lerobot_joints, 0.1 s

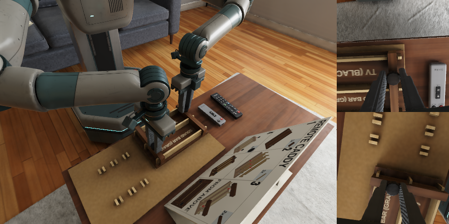R joints 75 27 -85 90 -103 88 149, 638 -126 495, -1 -1 -100, -100 -7 1, 26. L joints 83 26 -99 104 -99 80 -95, 562 76 497, 0 0 -100, -9 100 0, 27. Torso joints 358. Camera 915 -308 1014, -52 44 -73, 62 79 3
{"right_j1.pos": 75.4, "right_j2.pos": 27.4, "right_j3.pos": -85.3, "right_j4.pos": 90.3, "right_j5.pos": -103.1, "right_j6.pos": 88.4, "right_j7.pos": 148.6, "right_grip.pos": 20, "left_j1.pos": 83.3, "left_j2.pos": 25.6, "left_j3.pos": -99.0, "left_j4.pos": 103.9, "left_j5.pos": -99.0, "left_j6.pos": 80.0, "left_j7.pos": -95.1, "left_grip.pos": 21, "t1.pos": 357.8}

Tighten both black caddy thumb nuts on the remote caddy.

{"right_j1.pos": 75.4, "right_j2.pos": 27.4, "right_j3.pos": -85.4, "right_j4.pos": 90.4, "right_j5.pos": -103.2, "right_j6.pos": 88.3, "right_j7.pos": 148.3, "right_grip.pos": 0, "left_j1.pos": 83.3, "left_j2.pos": 25.6, "left_j3.pos": -98.9, "left_j4.pos": 103.9, "left_j5.pos": -99.1, "left_j6.pos": 79.7, "left_j7.pos": -95.4, "left_grip.pos": 0, "t1.pos": 357.8}
